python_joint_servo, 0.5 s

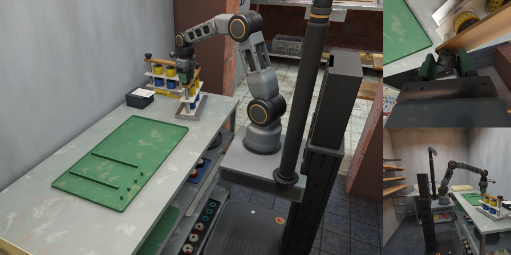R joints 23 18 97 0 66 -10, 476 -172 1024, 0 1 -100, -22 -97 -1, 49. Torso joints 466. Base. Camera -70 985 1575, 35 -76 -55, -92 -40 -2
arm.servo_j([0.394, 0.308, 1.687, 0.004, 1.153, -0.169])
arm.gripper.move(0.049)
torso.move(0.466)
base.move(0.000, 0.000, 0.000)

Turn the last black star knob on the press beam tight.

arm.servo_j([0.392, 0.307, 1.688, 0.000, 1.152, -0.261])
arm.gripper.move(0.033)
